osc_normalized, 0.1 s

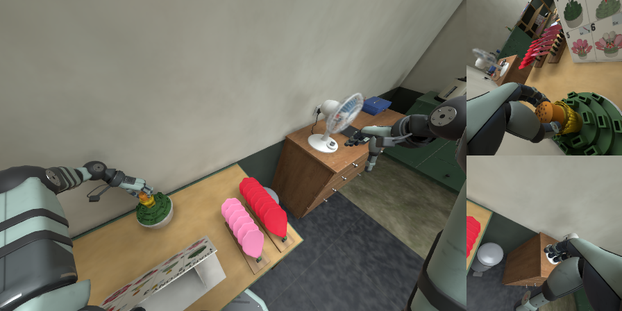R 454 -330 521, 0 0 -100, 100 0 0, 81, tips 13 -10 103, 18 89 104, 3 90 105, -11 90 102. L 481 413 217, 1 0 -100, -18 98 0, 30, tips 13 -22 104, 19 -64 105, 4 -65 105, -9 -35 47. Base. Camera 137 6 825, 71 2 -71, 3 -100 0

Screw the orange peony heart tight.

[0.000, 0.000, 0.000, 0.000, 0.000, 0.000, -1.00, 0.000, 0.000, 0.000, 0.000, 0.000, 0.000, 0.000, 0.000, 0.000, 0.000, 0.000, 0.000, 0.000, 0.000, 0.000, 0.000, 0.000, 0.000, 0.62, 0.000, 0.000, 0.000, 0.000, 0.000, 0.000, 0.000, 0.000, 0.000, 0.000, 0.000, 0.000, 0.000, 0.000, 0.000]
